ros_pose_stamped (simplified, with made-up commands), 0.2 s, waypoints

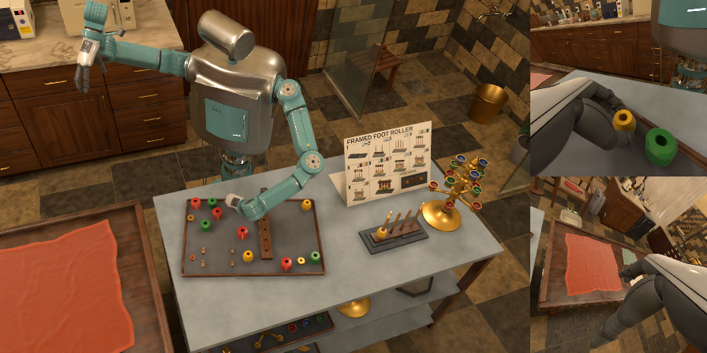R 445 -363 1315, 0 0 -100, 100 0 0, 96, tips 15 -12 123, 21 106 124, 4 106 125. L 404 174 842, -53 1 -85, 3 100 0, 31, tips 15 -22 124, 24 -68 126, 6 -69 125. Base. Camera 1449 569 2281, -64 -18 -75, -35 94 7
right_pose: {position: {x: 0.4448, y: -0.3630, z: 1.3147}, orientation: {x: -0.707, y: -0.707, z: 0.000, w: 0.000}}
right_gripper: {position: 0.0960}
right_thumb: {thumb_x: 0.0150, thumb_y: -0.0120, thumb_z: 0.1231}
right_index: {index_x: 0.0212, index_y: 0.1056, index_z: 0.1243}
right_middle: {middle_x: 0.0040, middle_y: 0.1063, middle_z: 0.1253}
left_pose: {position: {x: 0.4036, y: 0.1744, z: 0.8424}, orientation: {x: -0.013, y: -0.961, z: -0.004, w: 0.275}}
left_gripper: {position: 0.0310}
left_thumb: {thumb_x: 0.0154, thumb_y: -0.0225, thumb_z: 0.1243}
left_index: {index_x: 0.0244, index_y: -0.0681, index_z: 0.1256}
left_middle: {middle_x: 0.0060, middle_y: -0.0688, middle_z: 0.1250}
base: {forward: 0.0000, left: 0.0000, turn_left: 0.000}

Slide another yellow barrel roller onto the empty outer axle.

right_pose: {position: {x: 0.4447, y: -0.3630, z: 1.3148}, orientation: {x: -0.707, y: -0.707, z: 0.000, w: 0.000}}
left_pose: {position: {x: 0.4033, y: 0.1774, z: 0.8734}, orientation: {x: -0.005, y: -0.961, z: -0.001, w: 0.275}}
left_gripper: {position: 0.0157}
left_thumb: {thumb_x: 0.0173, thumb_y: -0.0415, thumb_z: 0.1197}
left_index: {index_x: 0.0230, index_y: -0.0574, index_z: 0.1231}
left_middle: {middle_x: 0.0064, middle_y: -0.0607, middle_z: 0.1226}
